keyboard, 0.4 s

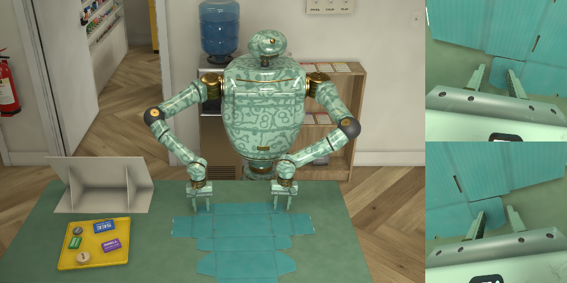R -80 1208 1549, 6 100 -6, -100 6 0, 45. L 268 1208 1549, -7 100 -6, -100 -7 1, 45. Base. Camera 2002, -1 49 87, 100 3 0

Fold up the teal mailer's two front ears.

R> d10 r4 s2 L> a16 r4
